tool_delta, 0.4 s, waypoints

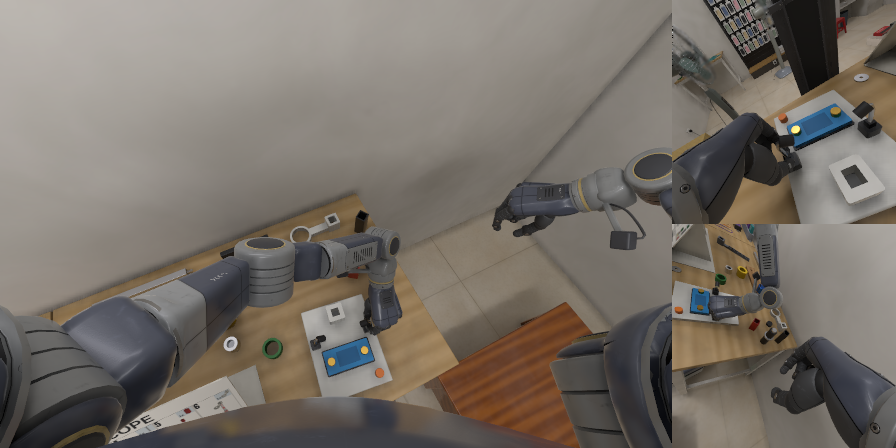R 362 552 300, 0 100 0, -93 0 36, 13, tips 15 27 124, 15 66 125, 7 44 74, -10 40 66, -21 39 60. L 84 797 155, -20 97 -14, -33 7 94, 0, tips 15 -36 123, 16 -58 125, 7 -45 63, -10 -43 56, -22 -41 51. Base. Head 0 60. Camera 854, 0 87 49, 100 0 0

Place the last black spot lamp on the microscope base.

R500500500500500500499t500500500i500500500m500500500r500500499l500500500 L498500504500500500499t501486495i502512495r500501500l501501500 B500500500 E500500
